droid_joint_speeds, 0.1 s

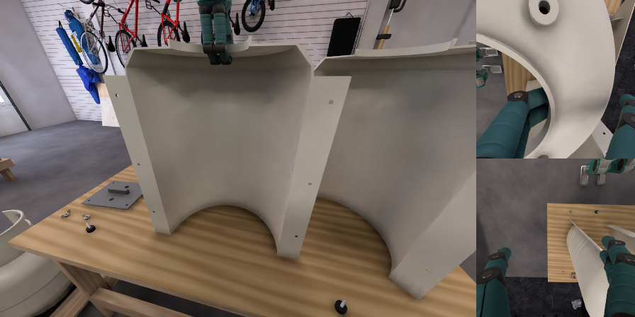R joints -12 143 3 87 -37 76 88, 387 -469 1139, 0 0 -100, 0 100 0, 126, tips 0 -75 146, 12 74 147, -12 74 147. L joints 123 43 -109 75 -62 69 45, 572 100 1084, 21 -1 -98, 98 -5 21, 65, tips 0 96 133, 12 13 126, -12 13 126. Torso joints 487. Base. Head 8 28. Camera 198 13 1072, 87 12 -47, 14 -99 0

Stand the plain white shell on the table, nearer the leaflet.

[-0.08, 0.01, 0.03, -0.02, 0.01, -0.01, -0.01, 0.00, 0.000, 0.000, 0.000, 0.000, 0.000, 0.000, 0.000, 0.000, 0.000, 0.01, -0.03, -0.10, -0.02, 0.08, -0.06, -0.05, 0.49, 0.000, 0.000, 0.000, 0.000, -0.006, 0.014, 0.000, 0.000, 0.000, 0.005, 0.000, 0.000, 0.00, 0.00, 0.00]
